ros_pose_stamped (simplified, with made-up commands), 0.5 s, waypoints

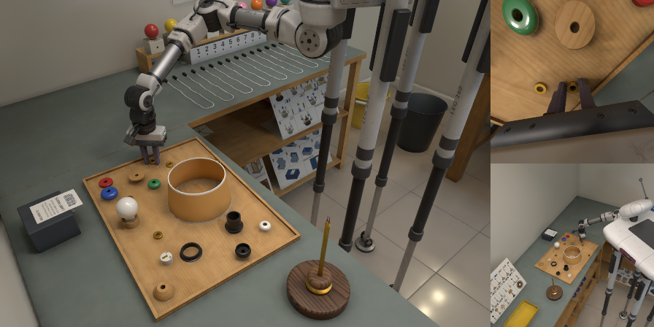R 759 2 20, 1 0 -100, 97 -23 1, 23. Base. Camera 580 1016 762, -10 -78 -61, -99 14 -3
pose: {position: {x: 0.7591, y: 0.0018, z: 0.0202}, orientation: {x: 0.784, y: 0.621, z: 0.005, w: 0.001}}
gripper: {position: 0.0234}
base: {forward: 0.0000, left: 0.0000, turn_left: 0.000}

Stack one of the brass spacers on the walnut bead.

pose: {position: {x: 0.7549, y: 0.0074, z: 0.0552}, orientation: {x: 0.784, y: 0.621, z: 0.006, w: 0.001}}
gripper: {position: 0.0172}
base: {forward: -0.0001, left: -0.0001, turn_left: 0.000}
